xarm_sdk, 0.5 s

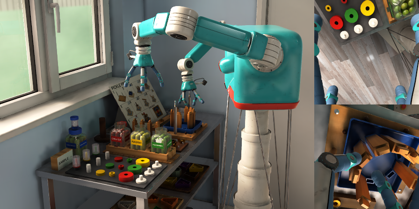R 271 -416 142, -13 16 -98, 77 64 0, 23, tips 0 -18 123, 95 0 110, 0 18 123, -94 0 110. L 479 104 369, 0 0 -100, 0 -100 0, 126, tips 0 73 123, 73 0 123, 0 -73 123, -73 0 123. Base. Camera 346 1711 732, 5 -96 -27, -100 -5 -1
right.set_servo_cartesian([271.3, -415.7, 142.2, 180.0, -12.2, 129.8])
right.set_gripper_position(155)
right.move_thumb(0.0, -18.0, 123.2)
right.move_index(94.9, 0.0, 109.8)
right.move_middle(0.0, 18.3, 122.9)
right.move_ring(-94.4, 0.0, 110.1)
left.set_servo_cartesian([478.9, 104.3, 369.3, 180.0, 0.1, 0.0])
left.set_gripper_position(850)
left.move_thumb(0.0, 72.7, 123.1)
left.move_index(72.8, 0.0, 123.1)
left.move_middle(0.0, -72.8, 123.1)
left.move_ring(-72.8, 0.0, 123.1)
base.move(0.0, 0.0, 0.0)

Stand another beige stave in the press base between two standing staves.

right.set_servo_cartesian([344.3, -370.9, 153.1, 180.1, -8.8, 165.0])
right.set_gripper_position(158)
right.move_thumb(0.0, -18.3, 123.1)
right.move_index(96.4, 0.0, 108.4)
right.move_middle(0.0, 18.6, 123.0)
right.move_ring(-96.3, 0.0, 108.3)
left.set_servo_cartesian([479.2, 104.3, 369.1, 180.0, 0.0, 0.0])
